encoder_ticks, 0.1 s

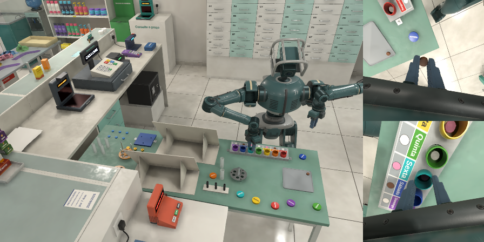R joints 102 59 -117 138 -98 74 -40, 297 -207 54, -1 0 -100, 88 47 -1, 34. L joints 134 46 -107 132 -57 83 -59, 293 149 240, 0 0 -100, -67 74 0, 16. Torso joints 424. Base. Camera 1723 -477 1335, -80 -10 -60, -9 99 -6
3210,2719,712,3617,934,2891,1597,34,3568,2575,832,3545,1395,2995,1379,16,424,0,0,2048

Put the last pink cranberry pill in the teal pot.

3210,2719,713,3618,934,2891,1597,34,3568,2575,832,3545,1395,2995,1379,14,424,0,0,2048
